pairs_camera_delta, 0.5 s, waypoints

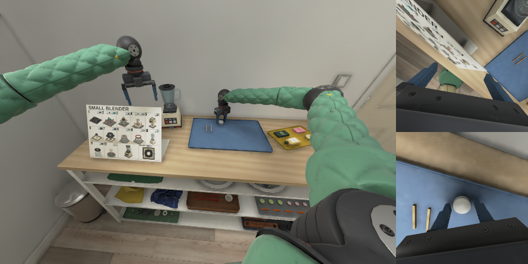R 178 -82 1024, 0 78 62, 91 -25 32, 53. L -265 -155 638, 0 79 61, 91 -26 34, 110. Base. Camera 592, 0 -79 -62

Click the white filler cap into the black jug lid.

R: position x=+0 y=+0 z=+0 grip=-20 | L: position x=+0 y=+0 z=+0 rotation rx=+0.1 ry=+0.0 rz=+0.0 | base forward=+0 left=+0 turn_left=+0.0
